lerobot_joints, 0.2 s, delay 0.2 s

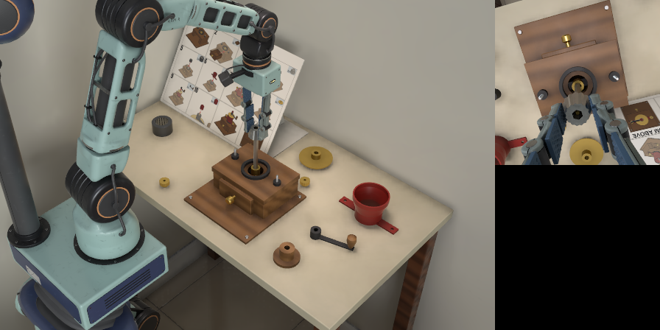R joints 8 13 7 107 -2 60 -1, 463 -16 213, 0 0 -100, -2 100 0, 32. Torso joints 318. Base. Camera -498 -915 1240, 54 52 -66, 70 -72 0
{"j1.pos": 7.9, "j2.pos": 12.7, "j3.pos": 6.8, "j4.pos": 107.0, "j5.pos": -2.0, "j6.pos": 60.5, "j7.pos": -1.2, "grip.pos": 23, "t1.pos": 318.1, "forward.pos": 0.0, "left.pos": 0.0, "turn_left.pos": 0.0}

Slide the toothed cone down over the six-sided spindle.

{"j1.pos": 7.9, "j2.pos": 13.1, "j3.pos": 6.8, "j4.pos": 107.7, "j5.pos": -2.1, "j6.pos": 59.3, "j7.pos": -1.1, "grip.pos": 0, "t1.pos": 318.1, "forward.pos": 0.0, "left.pos": 0.0, "turn_left.pos": 0.0}
